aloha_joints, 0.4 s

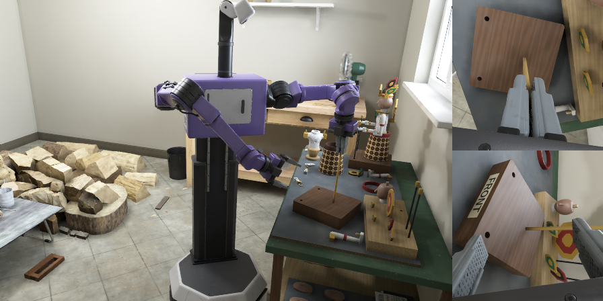R joints 107 -5 46 105 -78 25 81, 319 218 172, -10 89 -45, 3 45 89, 94. L joints 146 86 41 123 -39 -131 29, 377 391 290, -10 14 -99, 81 59 0, 7. Torso joints 770. Base. Camera 1547 -351 750, -91 22 -34, 23 97 3
[2.554, 1.499, 0.721, 2.146, -0.674, -2.279, 0.506, 0.07, 1.870, -0.096, 0.799, 1.838, -1.369, 0.430, 1.422, 1.00, 0.770, 0.000, 0.000, 0.000]

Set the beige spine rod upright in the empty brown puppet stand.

[2.522, 1.518, 0.702, 2.158, -0.761, -2.211, 0.461, 0.21, 1.870, -0.096, 0.799, 1.837, -1.370, 0.430, 1.423, 1.00, 0.770, 0.000, 0.000, 0.000]
